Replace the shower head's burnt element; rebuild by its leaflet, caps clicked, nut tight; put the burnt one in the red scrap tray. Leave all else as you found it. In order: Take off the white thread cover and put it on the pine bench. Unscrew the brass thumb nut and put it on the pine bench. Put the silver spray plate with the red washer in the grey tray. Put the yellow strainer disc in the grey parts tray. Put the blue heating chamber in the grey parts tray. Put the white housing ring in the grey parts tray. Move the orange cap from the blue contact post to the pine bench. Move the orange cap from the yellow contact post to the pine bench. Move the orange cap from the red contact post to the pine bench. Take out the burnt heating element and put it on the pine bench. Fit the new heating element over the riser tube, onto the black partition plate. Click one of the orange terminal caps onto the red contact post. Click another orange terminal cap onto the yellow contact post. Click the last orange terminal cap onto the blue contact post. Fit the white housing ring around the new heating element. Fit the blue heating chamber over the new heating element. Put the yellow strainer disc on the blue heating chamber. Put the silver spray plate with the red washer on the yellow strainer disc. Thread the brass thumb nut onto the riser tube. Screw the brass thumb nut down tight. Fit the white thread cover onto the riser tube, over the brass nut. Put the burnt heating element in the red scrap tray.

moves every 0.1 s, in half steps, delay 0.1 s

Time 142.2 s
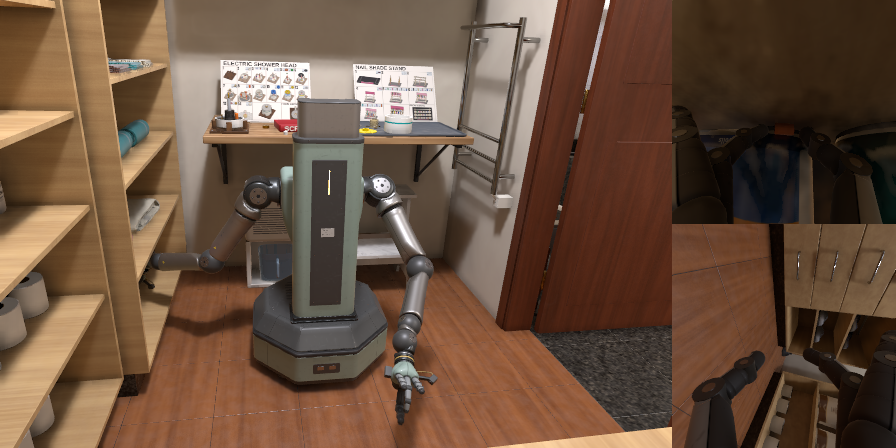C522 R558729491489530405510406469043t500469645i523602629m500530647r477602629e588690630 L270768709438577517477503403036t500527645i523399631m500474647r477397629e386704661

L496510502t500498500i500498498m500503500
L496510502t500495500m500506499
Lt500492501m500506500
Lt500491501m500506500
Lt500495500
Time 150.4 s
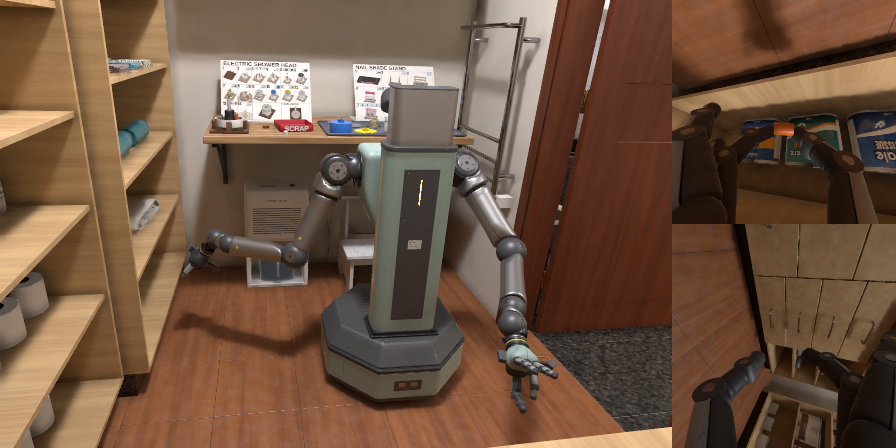C522 R629696471488530405510406469043t500469645i523602629m500530647r477602629e661659610 L353726678438577518476503403018t500518644i523423645m500482646r477422645e471679631

R500460502e500460500 L502460502e500460500
R500458502e500460500 L500458500e500460500
R502458500e500460500 L500456500e500460500
R502460500e500460500 L500458500e500460500
R500460502e500460500 L502460502e500460500
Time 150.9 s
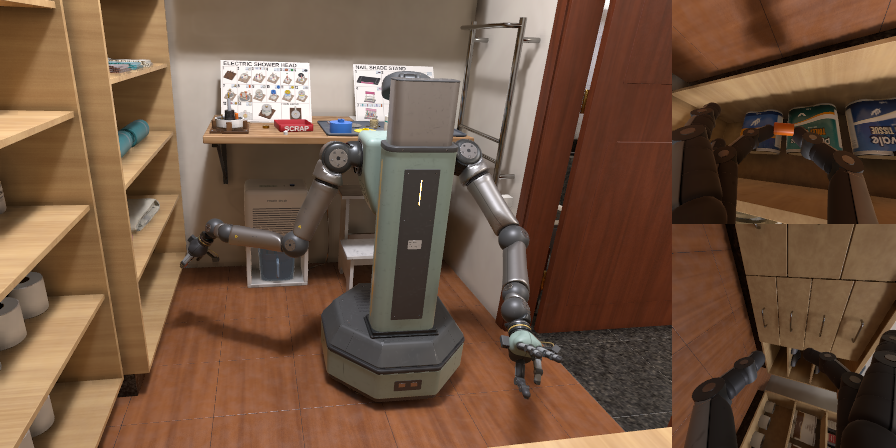C522 R629685471488530405510406469043t500469645i523602629m500530647r477602629e661647610 L353715678438577518476503403018t500518644i523423645m500482646r477422645e471668631

R500460502e500460500 L502460502e500460500
R502460500e498460500 L500460500e500460500
R502456500e500460500 L500456500e500460500
R500456502e500460500 L500456502e500460500
R500458502e500460500 L502458502e500460500
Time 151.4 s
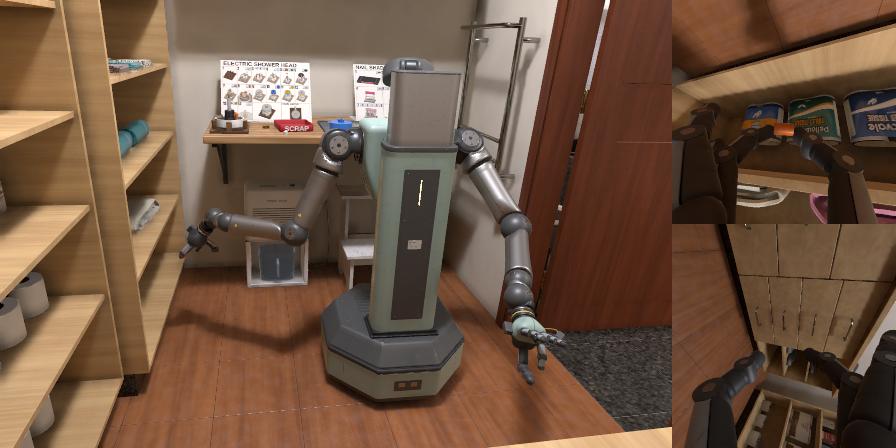C522 R629674471488530405510406469043t500469645i523602629m500530647r477602629e661636610 L353703678438577518476503403018t500518644i523423645m500482646r477422645e471657631

R502460502e500460500 L502462500e500460500
R502456500e500458500 L500458500e500458500
R502458500e498458500 L500458500e500458500
R500458502e500460500 L502458502e500458500
R500456502e500458500 L502456502e500458500
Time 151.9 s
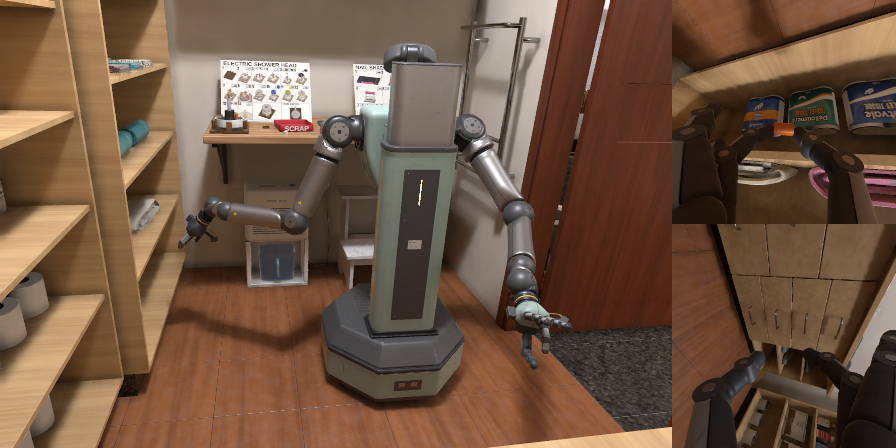C522 R629663471488530405510406469043t500469645i523602629m500530647r477602629e661625610 L353692678438577518476503403018t500518644i523423645m500482646r477422645e471646631

R502456502e500458500 L500456500e500458500
R502458500e500458500 L500456500e500458500
R502460500e500460500 L502458502e500460500
R500458502e500460500 L502460502e500460500
R500458502e500460500 L500460500e500460500
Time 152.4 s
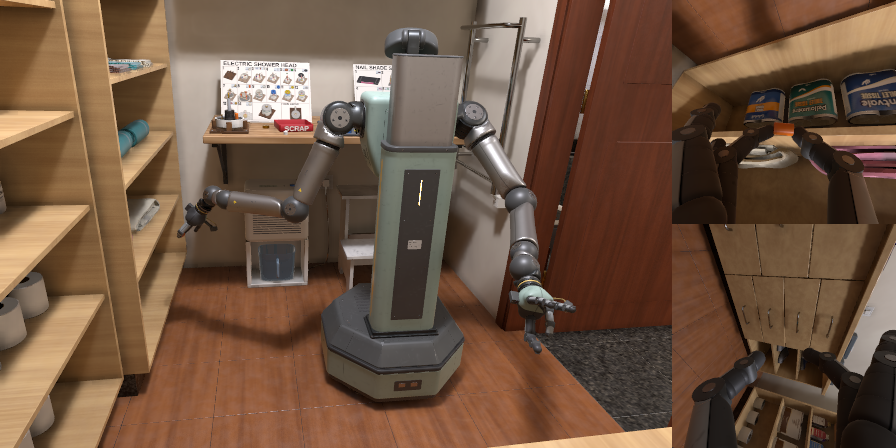C522 R629651471488530405510406469043t500469645i523602629m500530647r477602629e661613610 L353681678438577518476503403018t500518644i523423645m500482646r477422645e471634631

R502458502e500460500 L500458500e500460500
R502456502e500458500 L500454502e500458500
R502458502e500458500 L502458502e500458500
R502458500e500458500 L502458502e500460500
R500456500e500460500 L502458500e500460500
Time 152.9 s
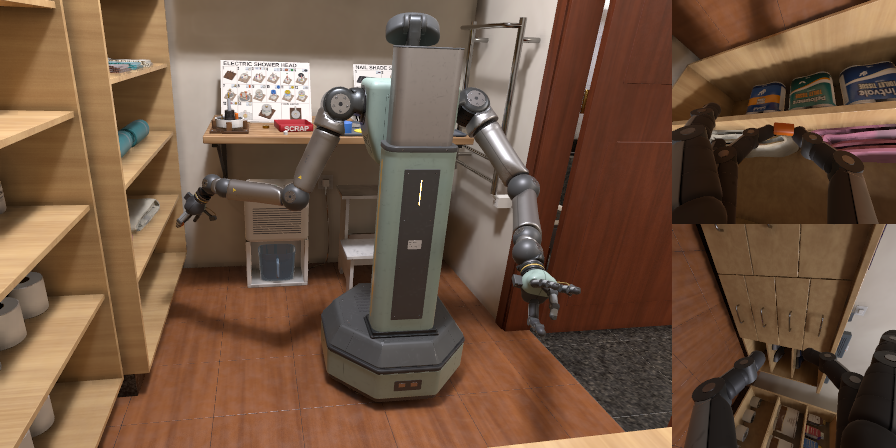C522 R629640471488530405510406469043t500469645i523602629m500530647r477602629e661602610 L353670678438577518476503403018t500518644i523423645m500482646r477422645e471623631

R500460502e498460500 L500460500e500460500
R502466502e496462500 L500466502e500458500
R502474502e494466499 L502474502e500464500
R502482502e498478500 L502480502e500476500
R500488502e500488500 L502486500e500488500
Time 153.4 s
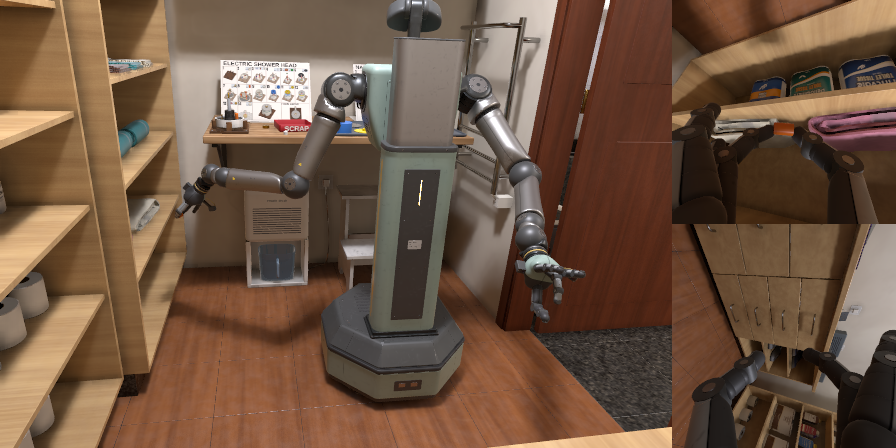C522 R629630471488530405510406469043t500469645i523602629m500530647r477602629e660592610 L353660678438577518476503403018t500518644i523423645m500482646r477422645e471612631

R502492502
hold
hold
hold
L500496502
R500492500e500494500 L500492502e500494500
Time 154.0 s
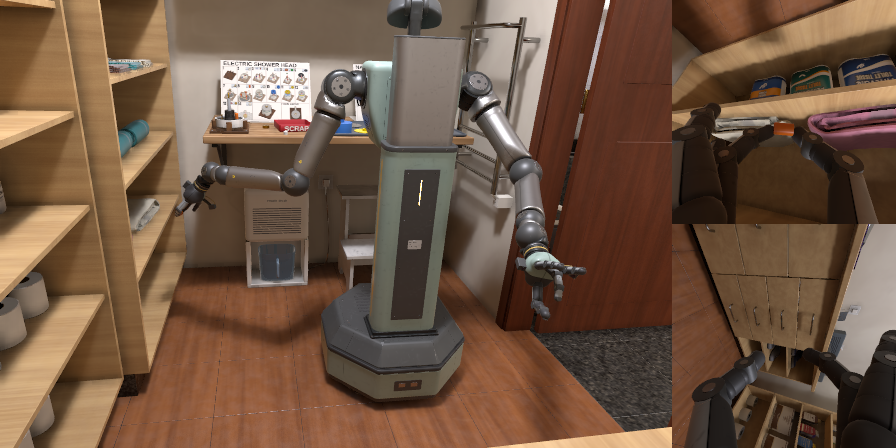C522 R629629471488530405510406469043t500469645i523602629m500530647r477602629e660590610 L353659678438577518476503403018t500518644i523423645m500482646r477422645e471610631

R500484502e500486500 L502484502e500486500
R502476502e500478500 L502476502e500478500
R502472502e500472500 L502472502e500472500
R502464502e498466500 L500466502e500466500
R502456502e500460500 L500456500e500460500
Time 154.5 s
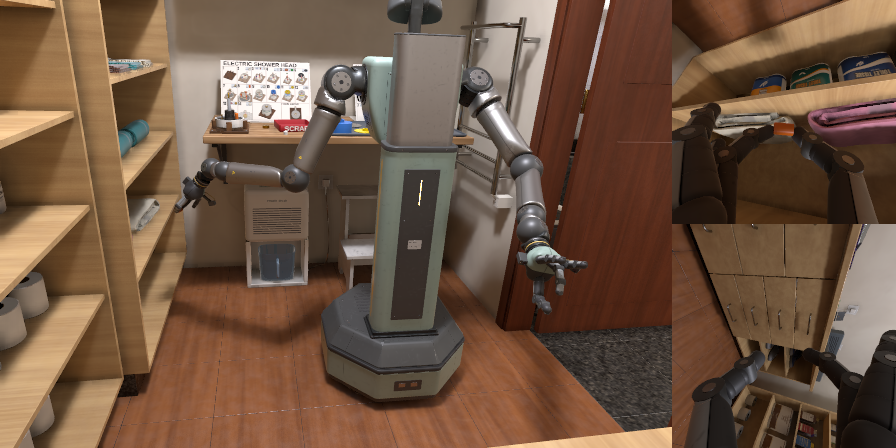C522 R629624471488530405510406469043t500469645i523602629m500530647r477602629e660586610 L353654678438577518476503403018t500518644i523423645m500482646r477422645e471606631

R500452502e502458500 L502450500e500458500
R502446500e504456500 L502446502e500460500
R502452500e502458500 L502454502e500460500
R502456502e502458500 L500456502e500460500
R500460502e500460500 L502458502e500460500
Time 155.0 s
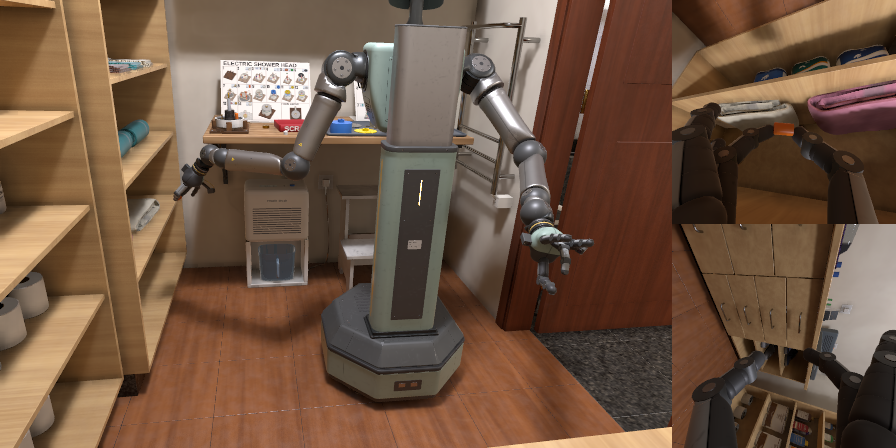C522 R629611471488530405510406469043t500469645i523602629m500530647r477602629e661574610 L353641678438577518476503403018t500518644i523423645m500482646r477422645e471595631

R502458502e500460500 L502458502e500460500
R502458502e500460500 L502458502e500460500
R502460502e500460500 L500460500e500460500
R502460502e500460500 L500458502e500460500
R502458502e500460500 L502458502e500460500
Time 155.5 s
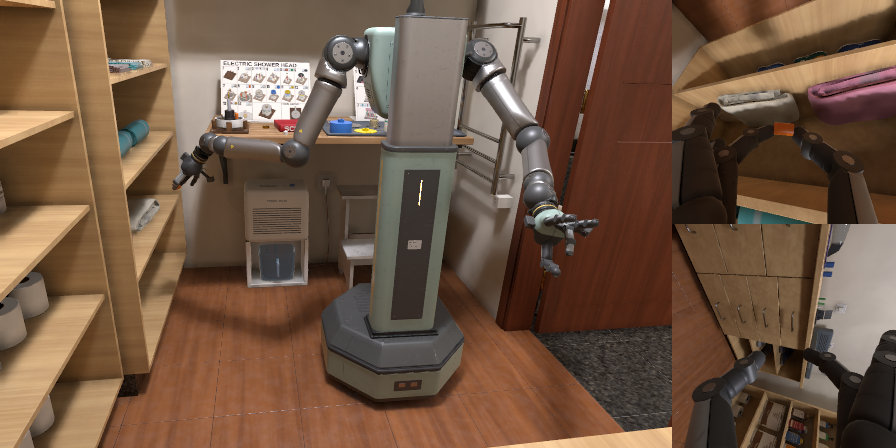C522 R629600471488530405510406469043t500469645i523602629m500530647r477602629e661563610 L353630678438577518476503403018t500518644i523423645m500482646r477422645e471584631

R502456502e500460500 L502456502e500460500
R502458502e500460500 L502460502e500460500
R502460502e500460500 L502460502e500460500
R502460502e498460500 L502460502e500460500
R502456502e500460500 L502458500e500460500
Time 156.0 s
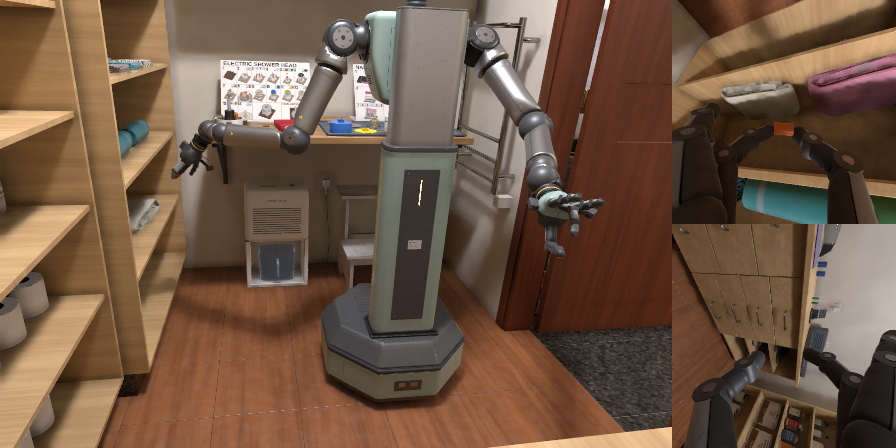C522 R629589471488530405510406469043t500469645i523602629m500530647r477602629e661552610 L353619678438577518476503403018t500518644i523423645m500482646r477422645e471572631

R502456502e500460500 L502458500e500460500
R502460502e500460500 L502458502e500460500
R500462502e498460500 L500460502e500460500
R500458502e500460500 L500458502e498460500
R502456502e500460500 L502458502e500460500
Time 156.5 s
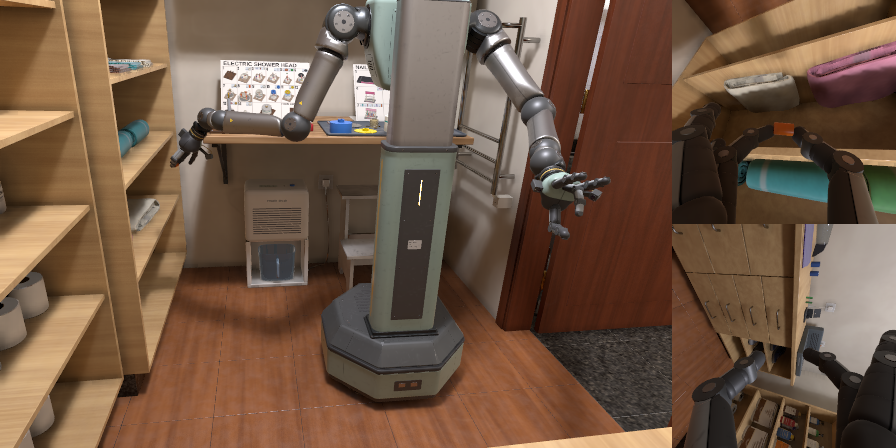C522 R628578471488530405510406469043t500469645i523602629m500530647r477602629e661541610 L353608678438577518476503403018t500518644i523423645m500482646r477422645e471561631

R504456502e500458500 L502456502e500460500
R502460502e500460500 L502458502e500458500
R502458502e500460500 L502458502e500460500
R502456502e500460500 L502458502e500460500
R502458502e500460500 L502458502e500460500
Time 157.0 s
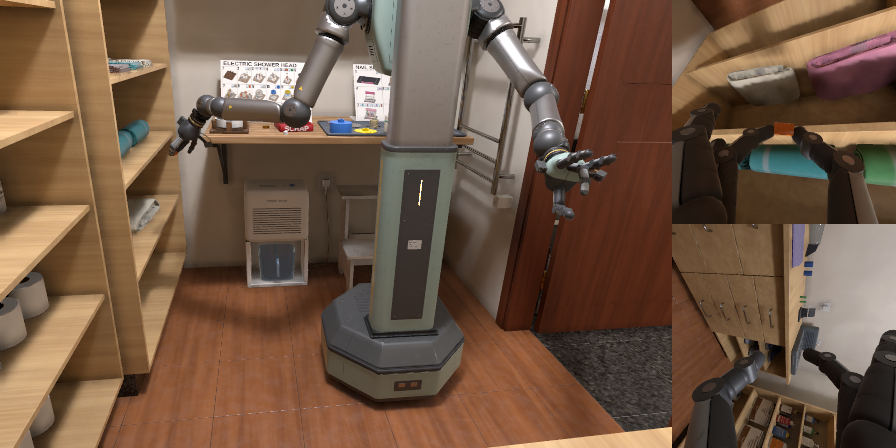C522 R628567471488530405510406469043t500469645i523602629m500530647r477602629e661529610 L353597678438577518476503403018t500518644i523423645m500482646r477422645e471550631

R502460502e500458500 L502458502e500460500
R502458502e500460500 L502458502e500460500
R502456502e500460500 L502458502e500460500
R502460502e500460500 L500460502e500460500
R502460502e500460500 L502460502e500460500
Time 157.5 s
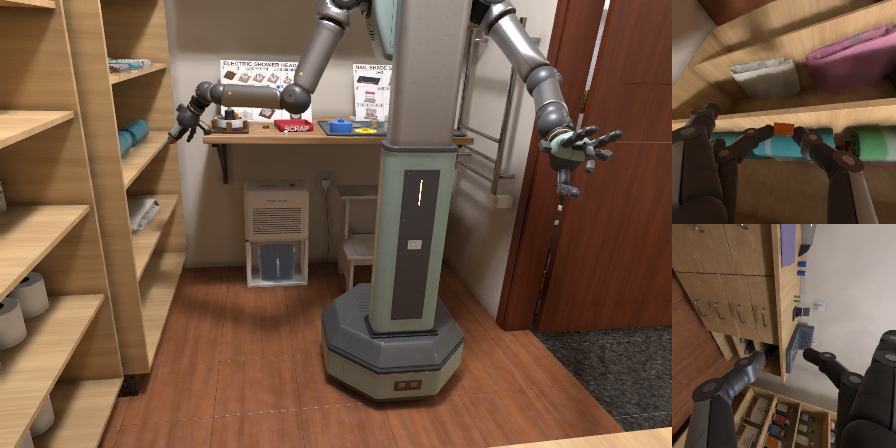C522 R628556471488530405510406469043t500469645i523602629m500530647r477602629e661518610 L353585678438577518476503403018t500518644i523423645m500482646r477422645e471539631

R502458502e500460500 L502458502e500460500
R502458502e500460500 L502458502e500460500
R502462504e498462500 L502462502e500460500
R502468504e496462500 L502468502e500460500
R502476502e496470500 L502476502e500466500
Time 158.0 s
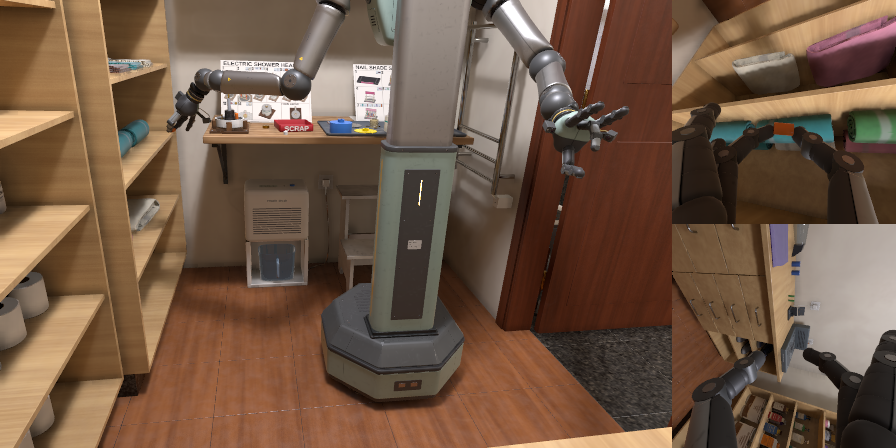C522 R628545471488530405510406469043t500469645i523602629m500530647r477602629e661507610 L353575678438577518476503403018t500518644i523423645m500482646r477422645e471528631

R502484502e496482500 L502484502e500480500
Re500492500
R502494502 L502496502
hold
hold
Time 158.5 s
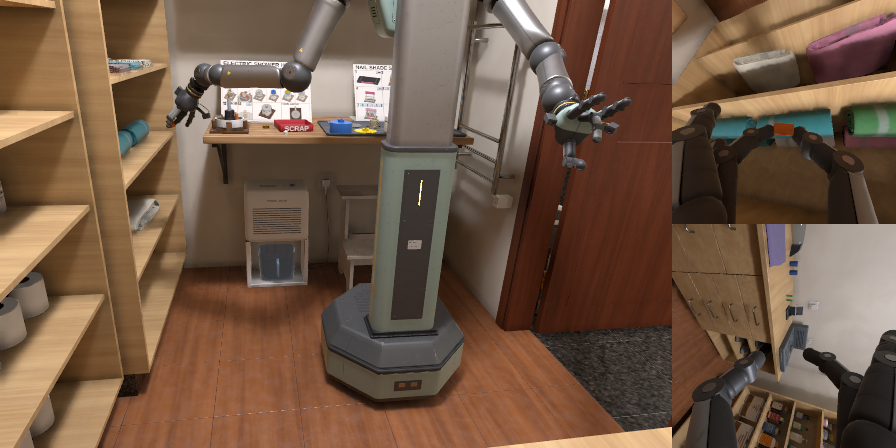C522 R628542471488530405510406469043t500469645i523602629m500530647r477602629e660503610 L353572677438577518476503403018t500518644i523423645m500482646r477422645e471523631

hold
L502496502
L500490504498500502500
L495484505494502503500e488492486
L493476507491502505500e477484475
L491468507487504505500e472478466
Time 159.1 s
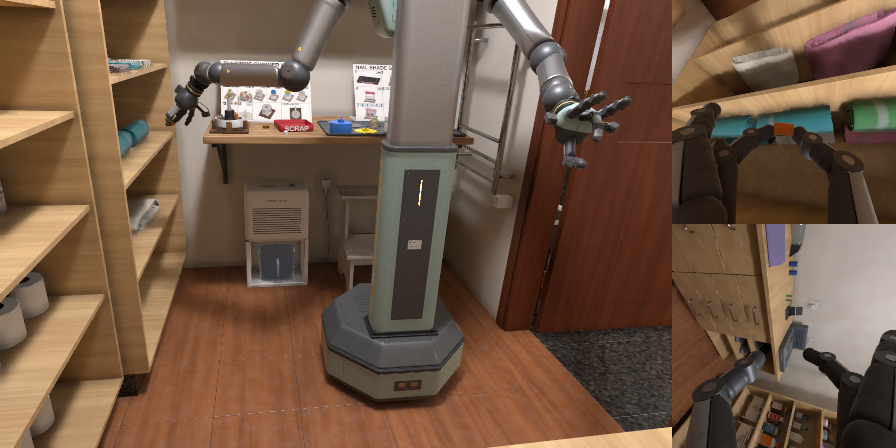C522 R628541471488530405510406469043t500469645i523602629m500530647r477602629e660503610 L352569678437576516476500403018t500518644i523423645m500482646r477422645e470522630

L493464509485504506500e466472462
L495464509483502508500e461464457
L497464510479502510500e453454452
L501466508477502511500e447446453
L505470507474502513500e444440459
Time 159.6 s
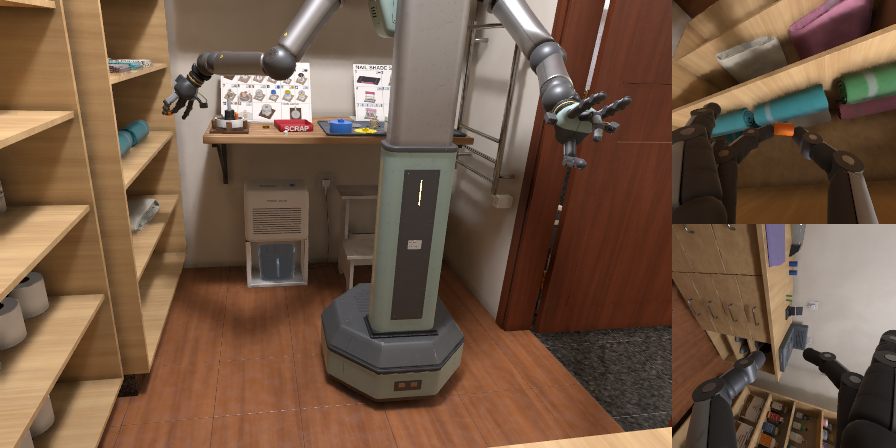C522 R628541471488530405510406469043t500469645i523602629m500530647r477602629e660503610 L350560679431573505474482405018t500518644i523423645m500482646r477422645e460513619

L507474505474500513500e440432467
L510478503472500513500e436426478
L512480499470498513500e436424492
L515482496468498514500e439424507
L517482492464498518500e441426519
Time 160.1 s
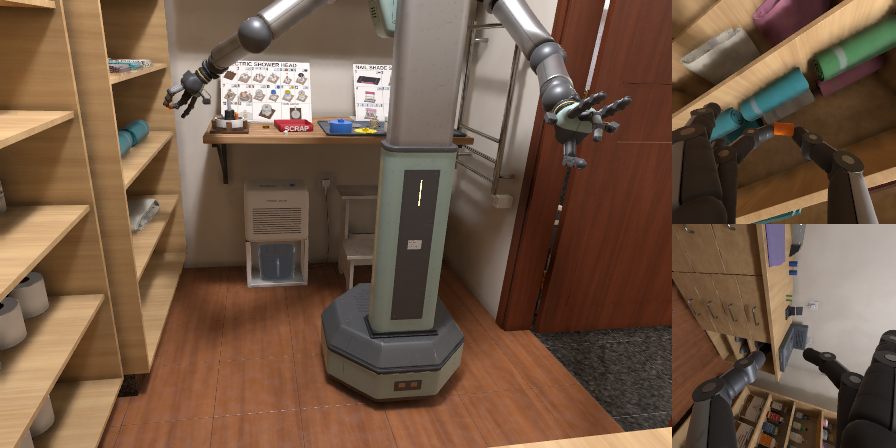C522 R628541471488530405510406469043t500469645i523602629m500530647r477602629e660503610 L352554679422561487479454414018t500518644i523423645m500482646r477422645e443494612

L522482484457498519500e446434532
L525480475453498521500e453442541
L526478469451500522500e461454542
L527472461449506526500
L528464451446512528500
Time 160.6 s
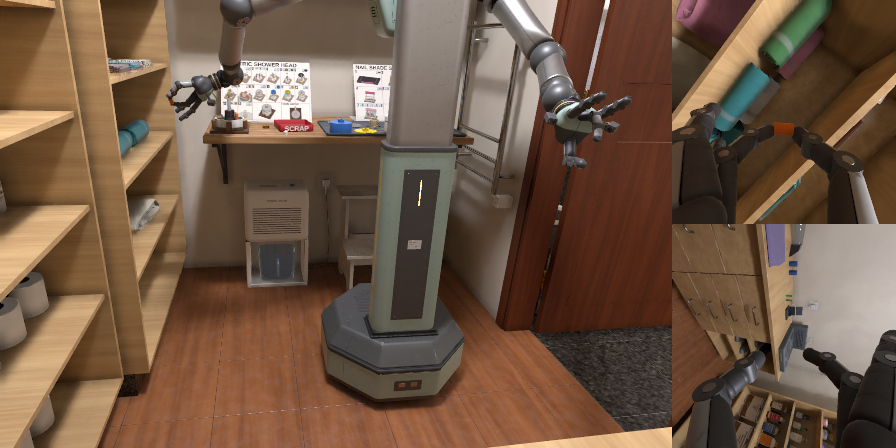C522 R628541471488530405510406469043t500469645i523602629m500530647r477602629e660502610 L358548671412533467493420441018t500518644i523423645m500482646r477422645e429476621

L528460447451516526500
L521462456463518522500e484452520
L516468470476516515500
L510476483485512510500
L507482489489510507500
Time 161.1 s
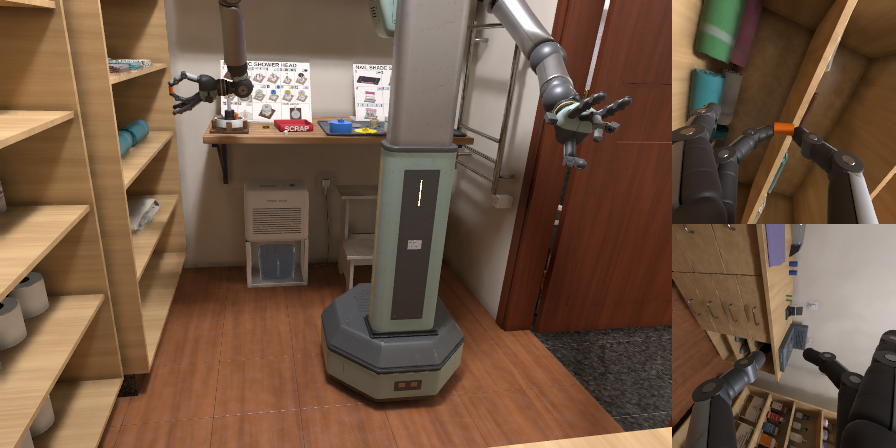C522 R628541471488530405510406469043t500469645i523602629m500530647r477602629e660503610 L363537659403501477505404473018t500518644i523423645m500482646r477422645e422460629

L507486493493508505500
L505488495496504504500
L504490498496502504500
L504494498498502502500
hold
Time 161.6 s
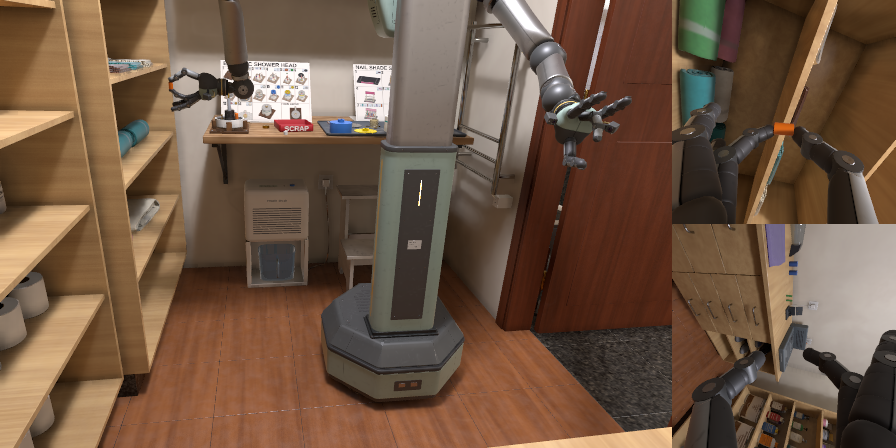C522 R628541471488530405510406469043t500469645i523602629m500530647r477602629e660503610 L364535658402497481507403477018t500518644i523423645m500482646r477422645e421457630

hold
hold
hold
L502498504
hold
hold
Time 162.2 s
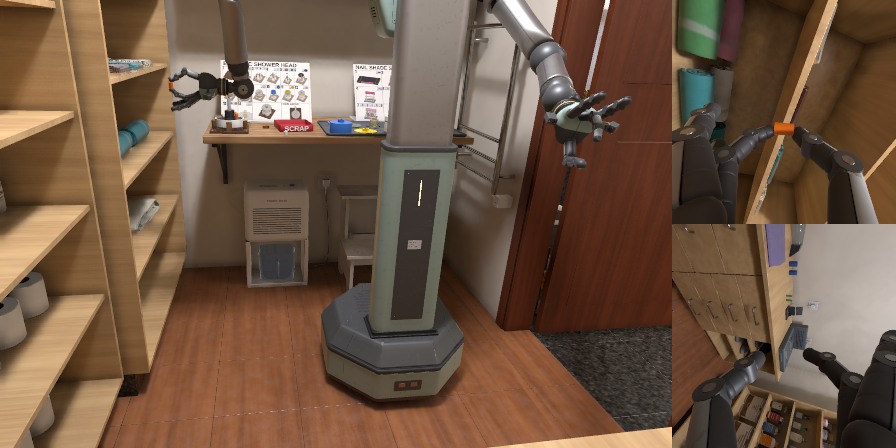C522 R628541471488530405510406469043t500469645i523602629m500530647r477602629e660503610 L364535658402497482507403477018t500518644i523423645m500482646r477422645e421456630

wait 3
L502500504
L502502504
L502504504
L500504504500502498500
L500504504
